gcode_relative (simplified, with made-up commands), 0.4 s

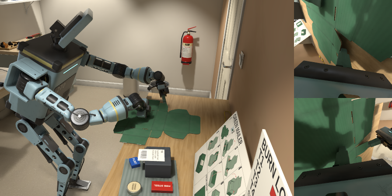R 639 23 856, 21 64 -74, 0 76 66, 0. L 724 171 857, 33 -67 -66, 0 70 -71, 0. Base. Camera 893 -1216 1605, -19 87 -45, 98 21 0

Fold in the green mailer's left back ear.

T1 G91 G1 X0.0 Y0.0 Z0.0 A0.0 B0.0 C0.0 S0.3
T2 G91 G1 X-8.4 Y-22.1 Z21.5 A4.7 B-0.7 C1.0 S0.3
